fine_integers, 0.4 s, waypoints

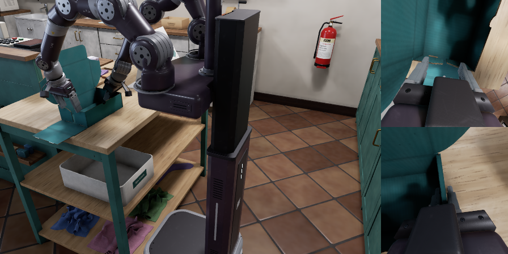R 512 -102 33, 57 -9 -81, -2 -99 10, 17. L 516 130 83, 1 -27 -96, -100 1 -1, 75. Base. Camera -412 927 602, 37 -79 -49, -91 -42 0
51226,-10165,3286,28981,206,9163,1702,51612,13005,8257,20676,-20967,2951,7546,0,0,0

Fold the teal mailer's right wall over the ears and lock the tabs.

51127,-10164,1546,28821,254,9093,1525,51379,12970,7262,20628,-20862,2705,7639,-8,1,0
